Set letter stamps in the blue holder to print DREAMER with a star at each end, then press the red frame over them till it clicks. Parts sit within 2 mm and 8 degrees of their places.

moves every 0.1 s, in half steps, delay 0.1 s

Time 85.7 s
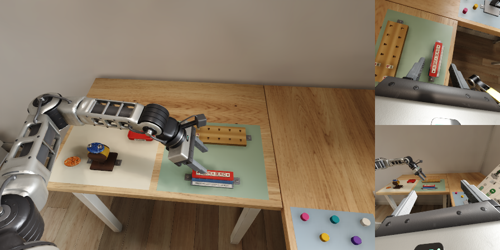C551 R538609220504507600598482497110e508672163 L509652337557582494490500400061e407613353

hold
hold
hold
hold
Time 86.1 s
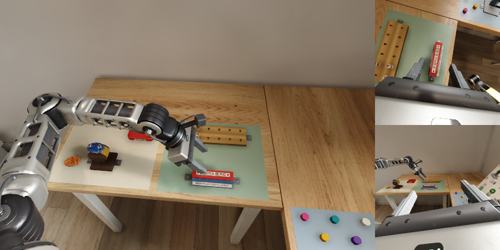C551 R538609220504507600598482497110e508672163 L509652337557582494490500400061e407613353

hold
hold
hold
hold
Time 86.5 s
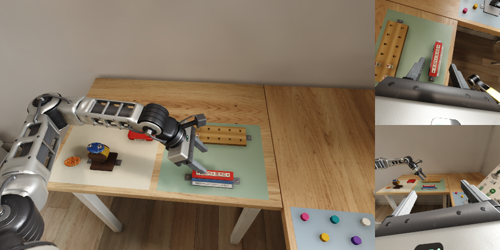C551 R538609220504507600598482497110e508672163 L509652337557582494490500400061e407613353

done
